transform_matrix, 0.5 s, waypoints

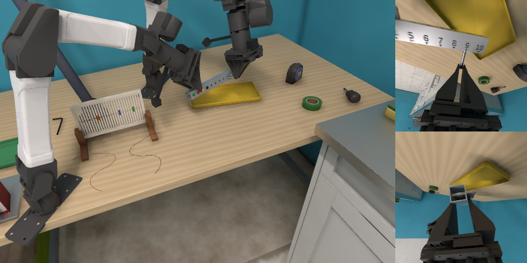R 301 143 909, 47 57 -67, -88 40 -27, 26. L 405 242 917, 23 -11 -97, 44 90 1, 9. Camera 580 -552 1351, -29 72 -63, 94 33 -6
right matrix: -0.112 -0.875 0.470 0.301 -0.718 0.398 0.570 0.143 -0.686 -0.274 -0.674 0.909; gripper: 0.026
left matrix: -0.868 0.440 0.231 0.405 0.427 0.898 -0.106 0.242 -0.254 0.007 -0.967 0.917; gripper: 0.009

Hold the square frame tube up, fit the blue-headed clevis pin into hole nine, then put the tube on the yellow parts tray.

right matrix: -0.112 -0.877 0.468 0.301 -0.718 0.397 0.571 0.143 -0.687 -0.272 -0.674 0.909; gripper: 0.016
left matrix: -0.867 0.441 0.232 0.402 0.428 0.898 -0.106 0.243 -0.255 0.007 -0.967 0.917; gripper: 0.000
